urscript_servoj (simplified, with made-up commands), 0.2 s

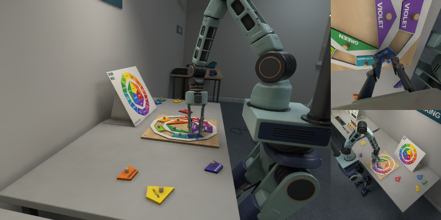R joints 36 34 2 133 21 28 22, 295 -112 49, -8 28 -96, -97 -25 0, 32. Torso joints 376. Base. Camera 260 827 427, 18 -94 -29, -98 -20 4
servoj([0.6197, 0.5936, 0.0361, 2.3156, 0.3719, 0.4859, 0.3778])
rq_move(195)
set_torso([0.376])
set_base([0.000, 0.000, 0.0000])

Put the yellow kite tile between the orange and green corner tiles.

servoj([0.5847, 0.5273, 0.0247, 2.3352, 0.3648, 0.5226, 0.4159])
set_base([0.000, 0.000, 0.0002])
